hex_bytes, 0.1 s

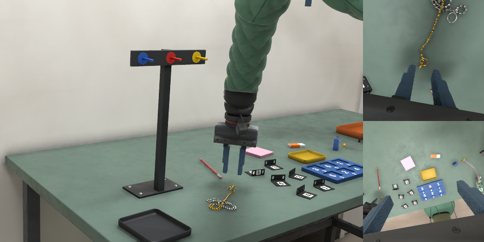R 373 -23 1647, 0 100 0, 84 0 55, 110. L 165 426 1239, 0 100 0, -98 0 20, 28. Camera 482, 2 24 97, 100 -6 0

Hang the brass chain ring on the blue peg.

800800800800800800000800800800800800800BEB
